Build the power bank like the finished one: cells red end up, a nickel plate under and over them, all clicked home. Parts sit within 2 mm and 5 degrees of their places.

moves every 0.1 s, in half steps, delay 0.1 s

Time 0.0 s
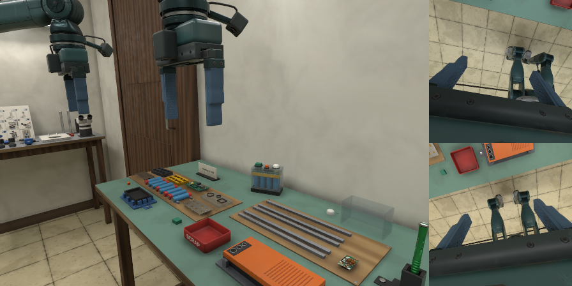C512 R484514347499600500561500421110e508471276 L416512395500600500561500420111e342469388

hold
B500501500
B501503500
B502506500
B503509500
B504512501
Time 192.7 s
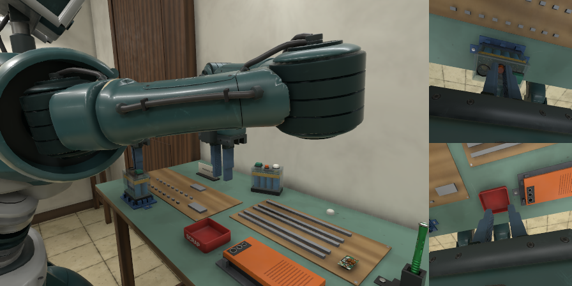C512 R497551388500600500563500422027e520502316 L430562447500600501562501422015e379516501

hold
L500498500
L500484500
R504502501500500500505 L497468503
R521508506500502497500 L489458520
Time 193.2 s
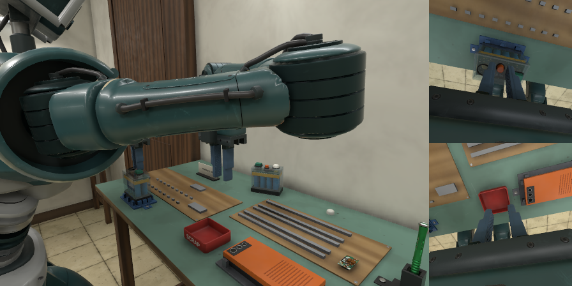C512 R497551388500600500563500422027e520502316 L430561447500600501562501422020e379515501

R540514515501506496500 L478458539
R561520524501512496500 L465474562
R575526528504516495500 L453490580
R588532531502516494500 L446498591
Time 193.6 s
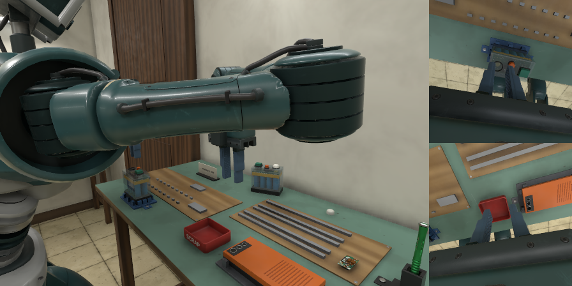C512 R504554390502600501559499420032e520503317 L425553455500600501562501422020e368511502

R594534533504518493500e505506519 L446498591500498500500
R600534536504520493500 L446498591
R602532537505520491500 L445498592
R600534536504518493500 L445498592
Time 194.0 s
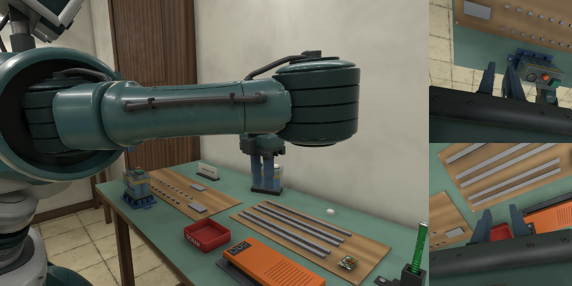C512 R524561398506600502548499412032e521506321 L414553473501600500563500422020e343510496

R600534536504518493500 L446498591500500503500
R602534537505520491500 L446498591
R600534538505520491500 L446498591
R599534537502518491500 L448496589
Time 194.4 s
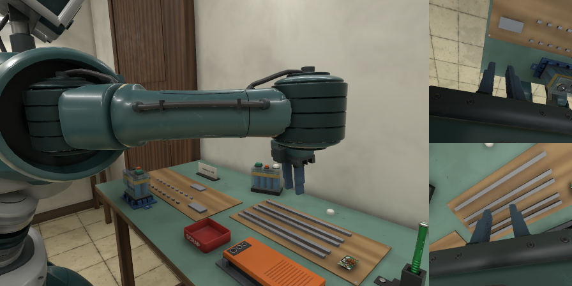C512 R548569406512599503534499406032e523510333 L402552495500600500563500422020e327508487

R597532536502518491500 L449496585
R587532533504516493500 L454498576502498501500
R572530528505514494500 L461500566
R547534518505512494500 L470498553
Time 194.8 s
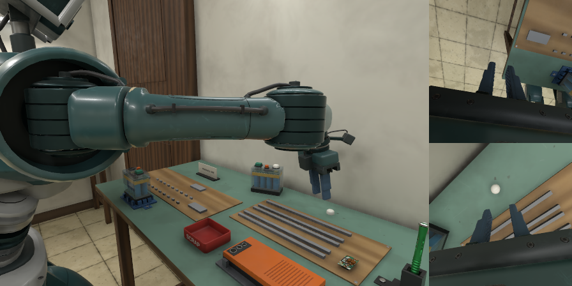C512 R565576413517599503523499403032e522513344 L393551511500600500563500423020e323507484

R525536510502510494500 L477498538
R509524505 L486500520
R503508503
hold
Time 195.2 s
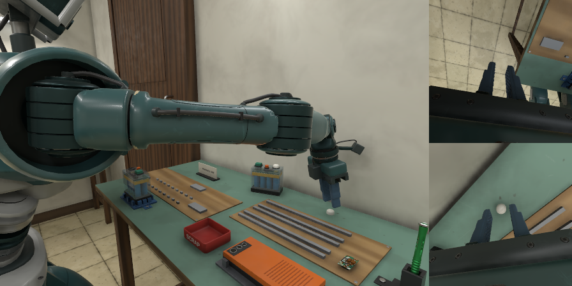C512 R572582415520598503516500401032e521516351 L388551519500600500563500423020e323507483

hold
R502506501
R504512501
R504516501
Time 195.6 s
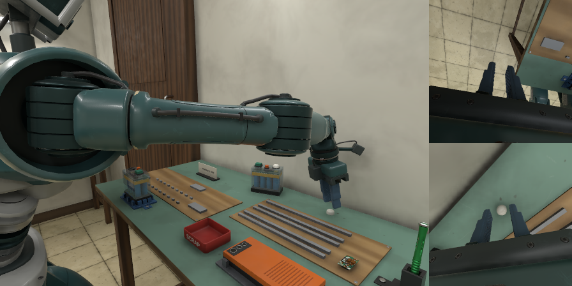C512 R573583415521598503516500401032e521517351 L388551519500600500563500423020e323507484

R503514500
R500516500
R499516502
R499512502
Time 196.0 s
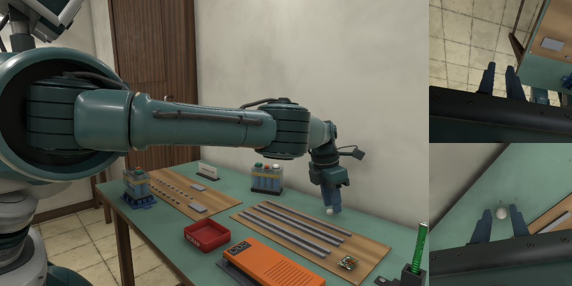C512 R573587415520598503516500401032e520519352 L388551519500600500563500423020e323507483

R500506500
hold
hold
R500500500500500500480
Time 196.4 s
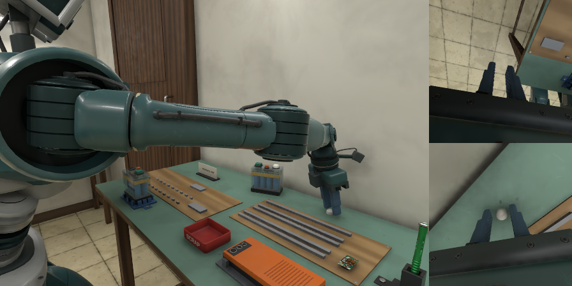C512 R573588415520598503516500401032e520519352 L388551519500600500563500423020e323507484

hold
hold
hold
hold
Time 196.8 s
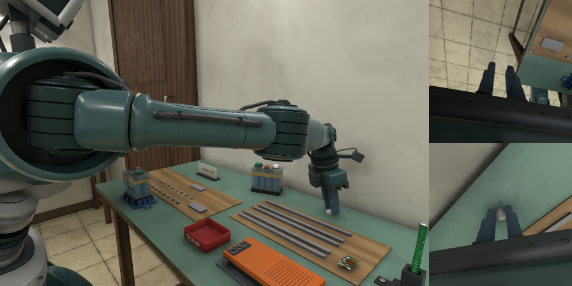C512 R573588415521598503516500401018e520519352 L388551519500600500563500423020e323507484

R500500500500500500492
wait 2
R497482500500498500500
R490466502500494500500
R467464509500486500500
R439474515500480500500
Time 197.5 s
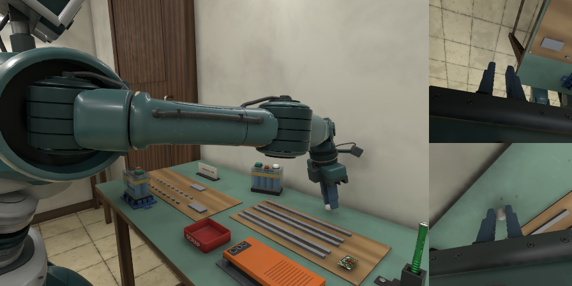C512 R571583416521598504519500402018e521517351 L388551519500600500563500423020e323507484

R417478520500476500500
R406480524500472500500
R399482526499470502500e503482484
R396482526499470502500
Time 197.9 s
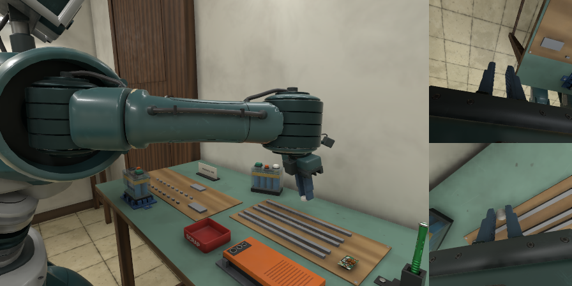C512 R553579420520598508538500407018e522514344 L388551519500600500563500423020e323507484

R398480527499470502500
R398482527499470502500
R398480527502470501500
R396480526502472501500
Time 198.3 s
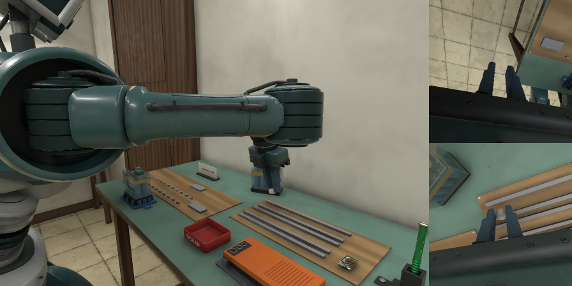C512 R531574426517598512557500418018e522511344 L388551519500600500563500423020e323507484

R396480526500470500500
R395482528499470502500
R398480527499470502500
R398480527500470500500
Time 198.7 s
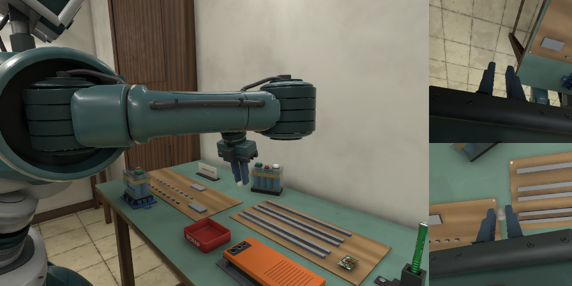C512 R509570431514598515574500432018e522510349 L388551519500600500563500423020e323507484

R398480527500470500500
R396482526500470500500
R396482526500470500500
R398480527500470500500
